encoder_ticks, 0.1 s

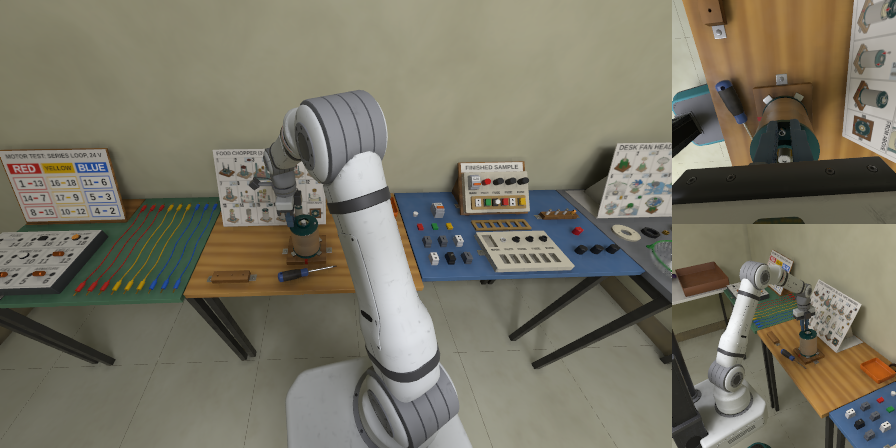R joints -17 31 96 0 54 -63, 588 159 156, -1 0 -100, 98 -18 -1, 15. Torso joints 477. Base. Camera 2 132 710, 69 -15 -71, -21 -98 0
1858,2396,3145,2052,2658,1328,15,477,0,0,2048

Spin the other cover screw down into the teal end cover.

1847,2382,3168,2050,2641,1341,13,477,0,0,2048
